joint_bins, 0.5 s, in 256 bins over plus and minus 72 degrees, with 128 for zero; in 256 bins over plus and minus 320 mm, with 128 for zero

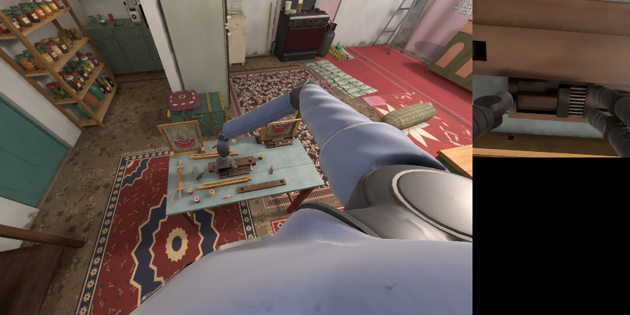R joints 73 33 -115 91 -55 -15 -112, 689 -196 36, 0 0 -100, -20 -98 0, 87, tips 0 -56 177, 15 54 178, -15 54 178. Torso joints 911. Base. Head -23 53. Camera 126 -35 998, 54 -23 -81, -40 -92 0

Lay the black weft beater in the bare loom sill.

131 129 129 131 125 128 131 116 128 133 128 128 123 128 128 124 128 128 128 128 128 128 128
